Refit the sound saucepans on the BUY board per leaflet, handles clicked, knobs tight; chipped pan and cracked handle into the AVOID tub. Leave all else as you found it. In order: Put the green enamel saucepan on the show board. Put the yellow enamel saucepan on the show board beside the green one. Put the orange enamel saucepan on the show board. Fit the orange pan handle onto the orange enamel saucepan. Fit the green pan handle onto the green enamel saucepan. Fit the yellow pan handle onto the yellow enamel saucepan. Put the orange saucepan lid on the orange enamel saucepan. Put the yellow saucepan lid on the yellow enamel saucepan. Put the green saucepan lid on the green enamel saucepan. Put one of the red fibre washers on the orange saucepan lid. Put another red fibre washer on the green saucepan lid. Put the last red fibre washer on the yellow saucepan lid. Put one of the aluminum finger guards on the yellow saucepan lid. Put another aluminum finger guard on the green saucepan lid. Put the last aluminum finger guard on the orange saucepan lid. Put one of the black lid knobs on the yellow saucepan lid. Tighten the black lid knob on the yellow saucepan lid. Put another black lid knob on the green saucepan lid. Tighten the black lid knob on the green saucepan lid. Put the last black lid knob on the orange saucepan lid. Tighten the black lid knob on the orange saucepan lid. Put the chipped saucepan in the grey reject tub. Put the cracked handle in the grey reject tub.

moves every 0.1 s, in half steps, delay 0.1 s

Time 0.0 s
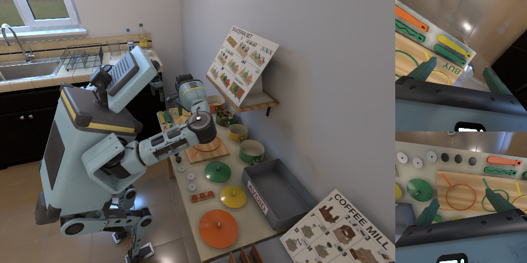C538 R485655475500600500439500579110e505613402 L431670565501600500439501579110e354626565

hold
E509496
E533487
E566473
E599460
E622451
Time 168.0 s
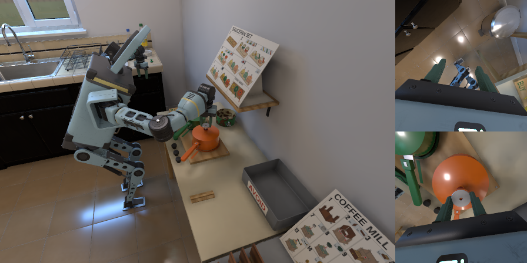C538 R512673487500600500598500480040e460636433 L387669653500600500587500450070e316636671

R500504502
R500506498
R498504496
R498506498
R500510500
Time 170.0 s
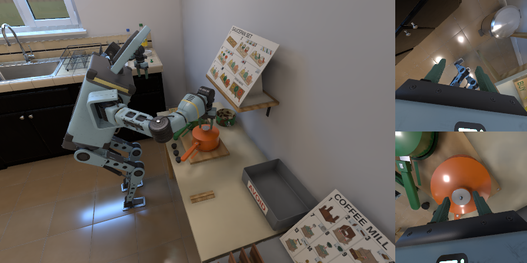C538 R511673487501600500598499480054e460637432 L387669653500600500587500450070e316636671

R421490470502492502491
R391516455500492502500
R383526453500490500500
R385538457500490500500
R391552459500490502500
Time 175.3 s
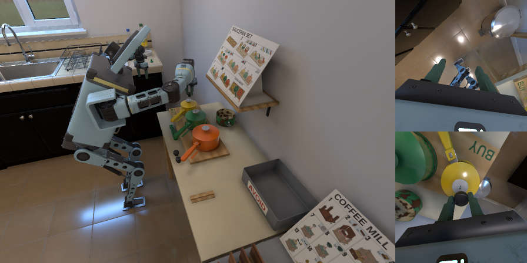C538 R485672581500600500418500557032e464631508 L387669653500600500587500450070e316636671

R502504500
R500504500
hold
hold
hold
R490506488
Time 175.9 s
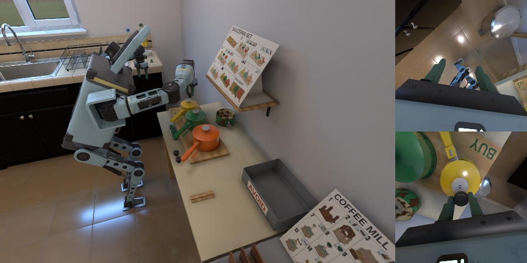C538 R485672581500600500418500557032e464631508 L387669653500600500587500450070e315636671

R483514478
R489518482
R496518494
R498512500
hold
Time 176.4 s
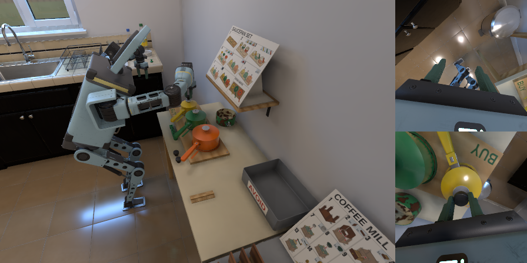C538 R483676578500600501418500557032e466634503 L387669653500600500587500450070e315636671

hold
R498504500500546500500
R498504500500594500500
R498504500500610500500
R498504502500612500500
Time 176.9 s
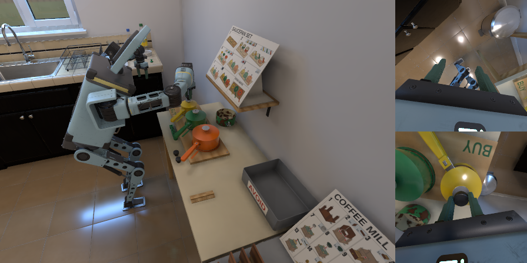C538 R483676578500600501460500592032e466634503 L387669653500600500587500450070e315636671

R498504502500612500500
R498504502500612500500
R500504502500612500500
R500504502500612500500
R500504502500612500500
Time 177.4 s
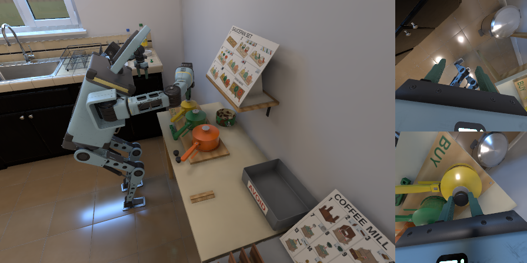C538 R483676578500600500551500586032e466634504 L387669653500600500587500450070e315636671

R500504502500612500500
R500504502500612498500
R500504502500612498500
R502504502500612498500
R502504502500612498500e500496502
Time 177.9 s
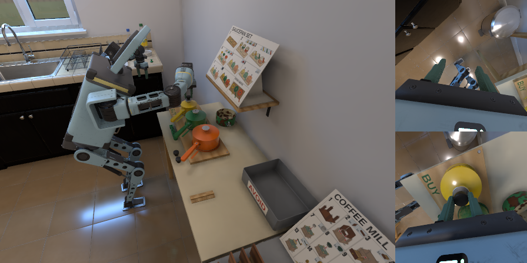C538 R483676578499600499599500487032e466634504 L387669653500600500587500450070e315636671

R502504502500612498500
R502504502500612498500
R502504502500612498500
R502504500500612498500
R502504500500614498500
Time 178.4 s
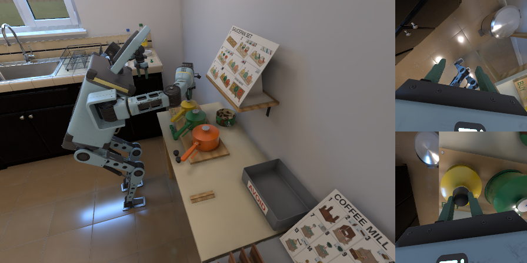C538 R483676578499600500538501407032e466634504 L387669653500600500587500450070e316636671

R502504500500614498500
R502504500500612498500
R502504500498612498500
R500504500498612500500
R500504498500612500500
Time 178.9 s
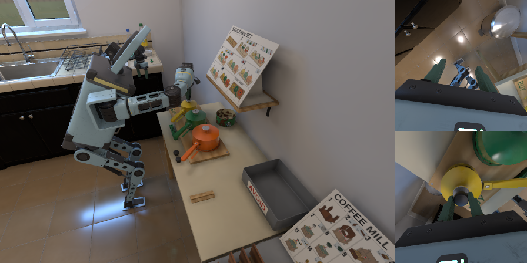C538 R483676578500600500446500416032e466635504 L387669653500600500587500450070e316636671

R500504498500612500500
R500504498500604500500
R500504500500566500500
hold
hold
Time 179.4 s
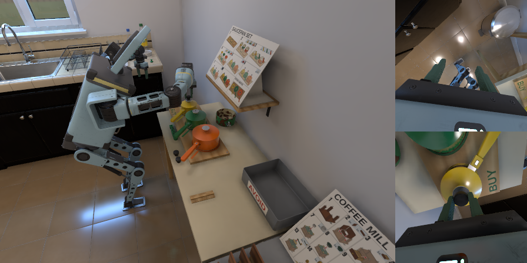C538 R483676578500600500402500482032e466635504 L387669653500600500587500450070e316636671

hold
R500500500
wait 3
R500500500500500500511
hold
hold
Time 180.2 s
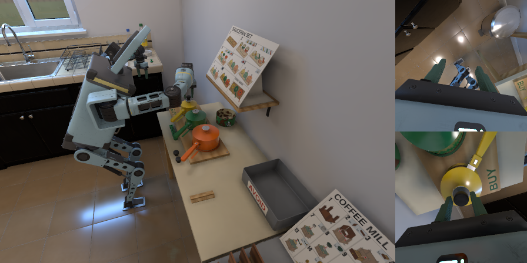C538 R483676578500600500402500482043e466635504 L387669653500600500587500450070e316636671

hold
R500502500500482500500
R500504500498438500500
R500504500498402498500
R500500500500388500500
R500500500500386500500
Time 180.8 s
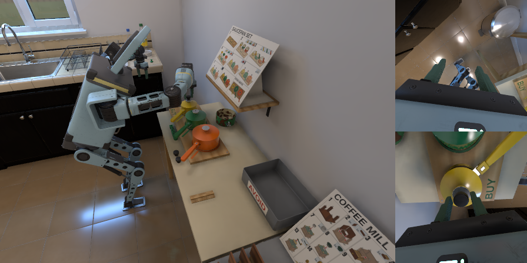C538 R483677578500600500424500435043e466635504 L387669653500600500587500450070e316636671

R500500500500386500500
R500500500500386500500
R500500500500386500500
R500500500500386500500
R500500500500386500500
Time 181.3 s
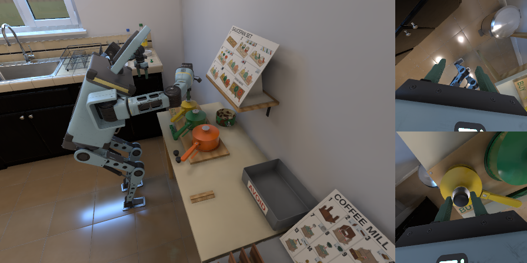C538 R483677578500600500523500403043e466635503 L387669653500600500587500450070e316636671

R500500500498386500500
R500500500498386500500
R500500502500384500500
R500500502500386502500
R500500500500386502500
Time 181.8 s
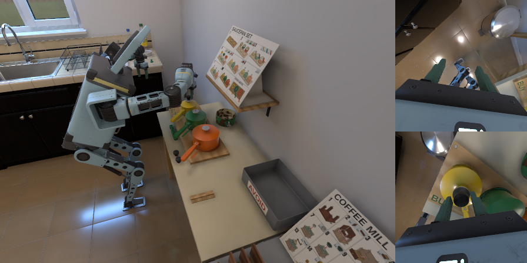C538 R483677578500600500599500486043e466634504 L387669653500600500587500450070e316636671

R500500500500386500500
R500500500500386500500
R500500500500386500500
R500500500500386500500
R500500500500386500500
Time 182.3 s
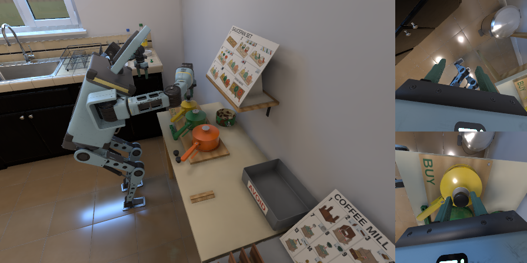C538 R483677578500600500558500581043e466634504 L387669653500600500587500450070e316636671

R500500500498386500500
R500500500498384500500
R500498500500384500500
R500500500500386502500
R500500500500386502500
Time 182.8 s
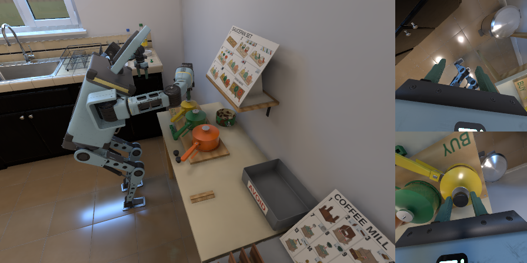C538 R483677578500600500464500593043e466634504 L387669653500600500587500450070e316636671

R500500500500386500500
R500500500500404500460
R500500500498448500460
R500500500500486500463
hold
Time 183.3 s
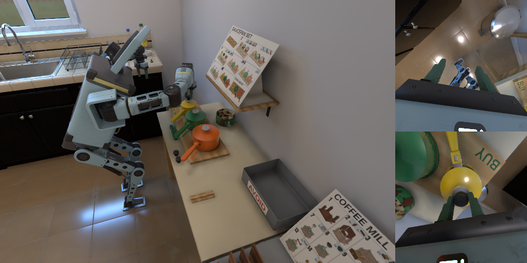C538 R483677578500600500409500542032e466634504 L387669653500600500587500450070e316636671

R500500500500518500500
R500500500500564500500
R500500500500600498500
R500500500500612498500
R500500500500614500500
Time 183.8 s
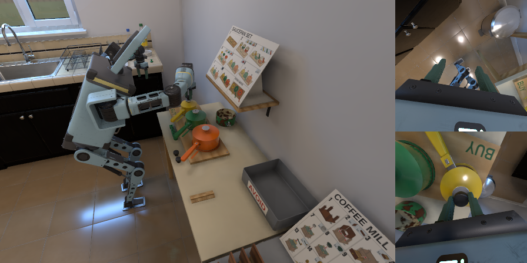C538 R483677578500600500443500582032e466634504 L387669653500600500587500450070e316636671

R500502500500614500500
R500500502500616498500
R500500500500616498500
R500502500500614498500
R500502500500614500500
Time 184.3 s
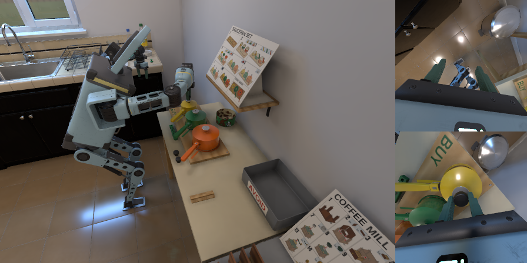C538 R483677578500600500547500588032e466634504 L387669653500600500587500450070e316636671

R500502500500614500500
R500502500500614498500
R500502500500616498500
R500502500500616498500
R500502502500614498500
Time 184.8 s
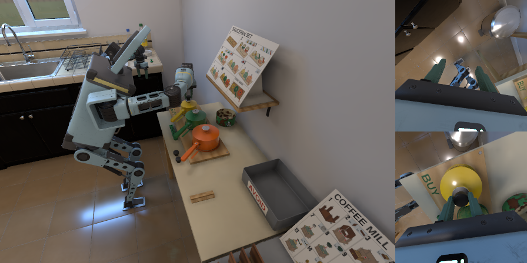C538 R483677578499600500600501499032e466635504 L387669653500600500587500450070e316636671

R500502502500614498500
R500502500500614498500
R500502500500614498500
R502502500500616498500
R502502500500614498500
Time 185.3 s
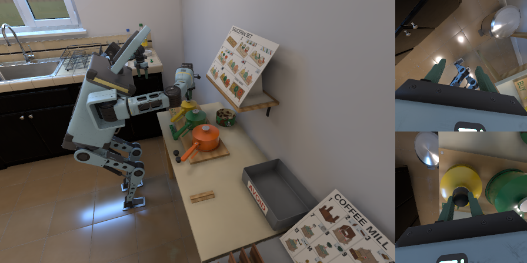C538 R483677578499600500545501411032e466635504 L387669653500600500587500450070e316636671

R502502500500614498500
R502502500500616498500
R502502500500616498500
R500502500500614500500
R500502500500614500500
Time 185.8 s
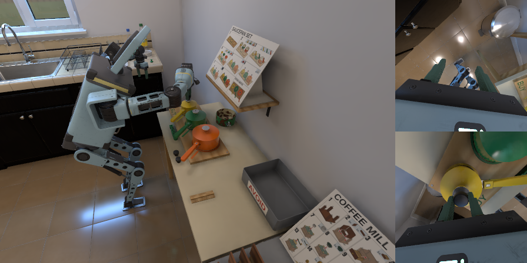C538 R483677578500600500433500426032e466636504 L387669653500600500587500450070e316636671

R500502500500614500500
R500502500500598500500
R500502500500552500500
hold
R500502500500502500500
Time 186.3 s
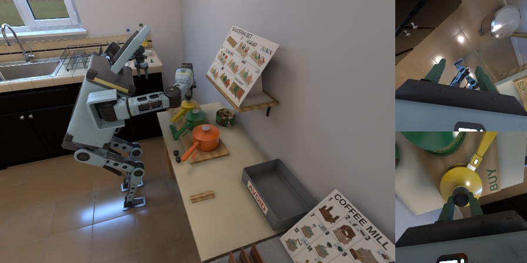C538 R483677578500600500401500483032e466636504 L387669653500600500587500450070e316636671

hold
hold
R500502500500498500511
hold
hold
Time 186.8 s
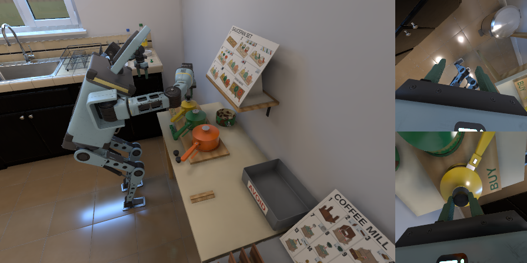C538 R483677578500600500401500484043e466636504 L387669653500600500587500450070e316636671

hold
R500500500500482500500
R500500500500438500500
R500500500500400500500
R500500500500386500500
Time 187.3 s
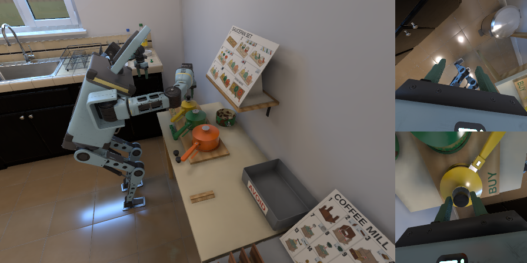C538 R483677578500600500412500453043e466636504 L387669653500600500587500450070e316636671

R500500500500386500500
R500500500500386500500
R500500500500384500500
R500500500500384500500
R500500500500386500500
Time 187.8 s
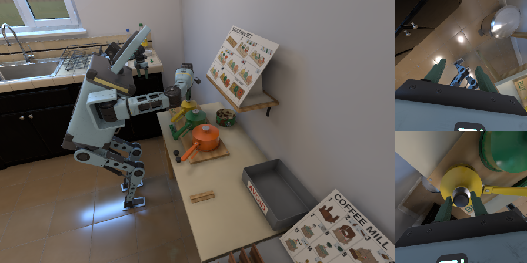C538 R483677578500600500512500401043e466635504 L387669653500600500587500450070e316636671

R500500500500386500500
R500500500500386500500
R500500500500386500500
R500500500500386500500
R500500500500384500500
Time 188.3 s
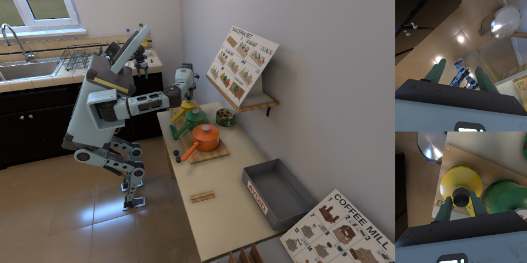C538 R483677578500600501589500455043e466635504 L387669653500600500587500450070e316636671

R500500500500384500500
R500500500498386500500
R500500500498386500500
R500500500500386500500
R500500500500386502500
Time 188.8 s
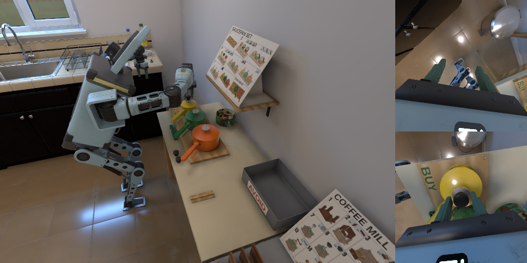C538 R483677578500600500581500559043e466635504 L387669653500600500587500450070e316636671

R500500498500384502500
R500500500500384500500
R500500500500386500500
R500500500498386500500
R500500500498386500500
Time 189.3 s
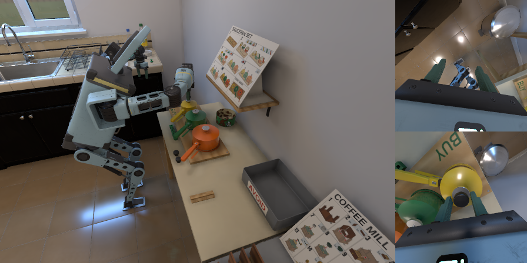C538 R483677578499600500485500599043e466634504 L387669653500600500587500450070e316636671

R500500500500386500500
R500498500500386500500
R500500500500402500460
R500500500500448500460
R500500500500486500464
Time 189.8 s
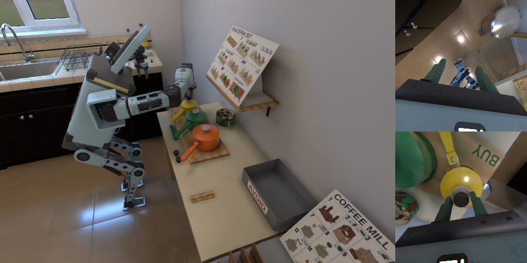C538 R483677578500600500409500541032e466634504 L387669653500600500587500450070e316636671

hold
R500500500500518500500
R500500500500562500500
R500500500500600500500
R500500500500614500500
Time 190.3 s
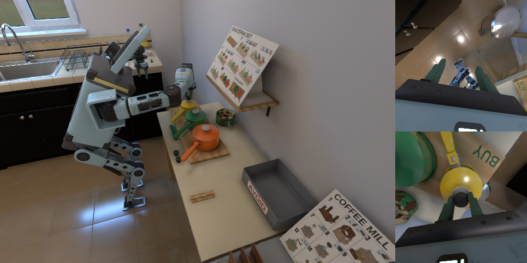C538 R483677578500600500426500567032e466634504 L387669653500600500587500450070e316636671

R500500500500614500500
R500500500500614500500
R500500500500614500500
R500500500500614498500
R500502500500616498500
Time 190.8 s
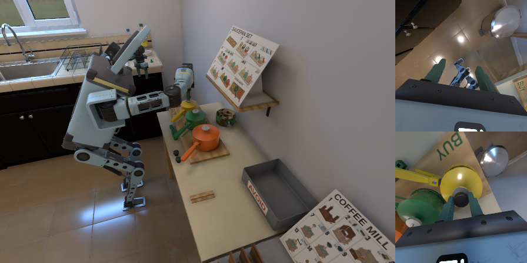C538 R483677578499600500536501593032e466634504 L387669653500600500587500450070e316636671

R500502500502616500500
R500502500502614498500
R500502500500614498500
R500502500500614498500
R500502500502614498500
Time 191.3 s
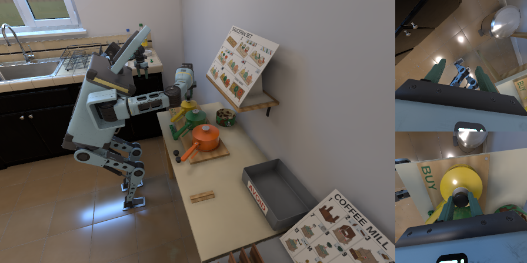C538 R483677578499600500599501511032e466635504 L387669653500600500587500450070e316636671

R500502500500616498500
R500502500500616498500
R500502502500614498500
R500502502500614498500
R500502502500614498500
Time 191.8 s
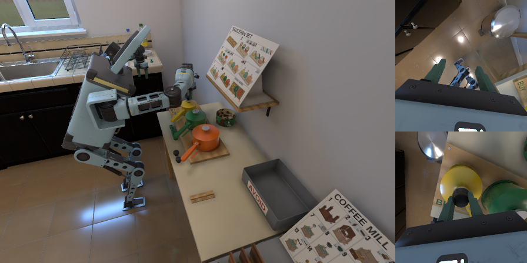C538 R483677578499600501564501423032e466636503 L387669653500600500587500450070e316636671

R500502500500614498500
R500502500498616498500
R500502500498616500500
R500502500500614500500
R502502500500614500500
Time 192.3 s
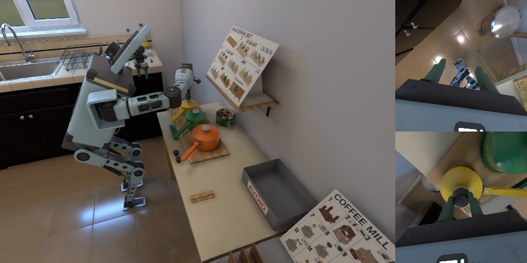C538 R483678578500600501461501408032e466636503 L387669653500600500587500450070e316636671

R502502500498614500500
R502502500500616500500e500492504
R502502500500598500500
R502502500500552500500
hold
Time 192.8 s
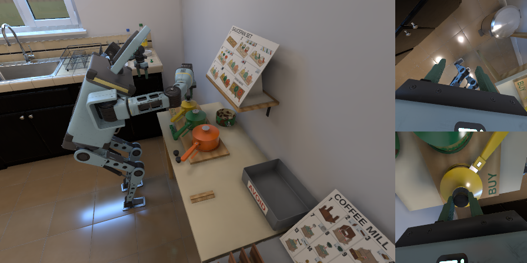C538 R483678578500600500402500480032e466635504 L387669653500600500587500450070e316636671

hold
R500502500500500500511
hold
hold
hold
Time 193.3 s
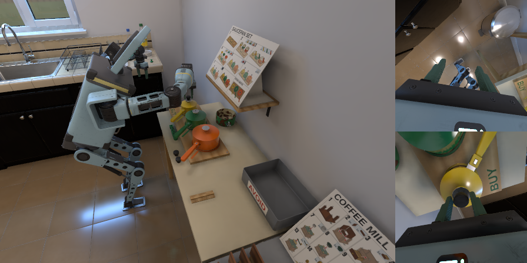C538 R483678578500600500402500483043e466636504 L387669653500600500587500450070e316636671

R500500500500496500500
R500500500500460500500
R502500500500414500500
R502498500500390500500
R500498500498386500500
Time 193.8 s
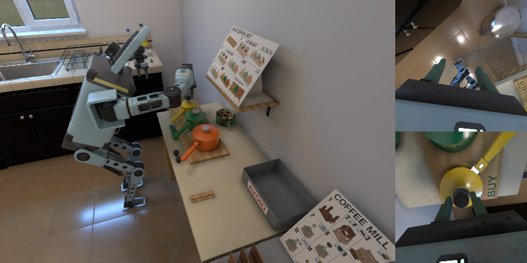C538 R483678578500600500425500434043e466635504 L387669653500600500587500450070e316636671

R500500500498384500500
R500500500500384500500
R500500500500384500500
R500500500500384500500
R500500500498384500500
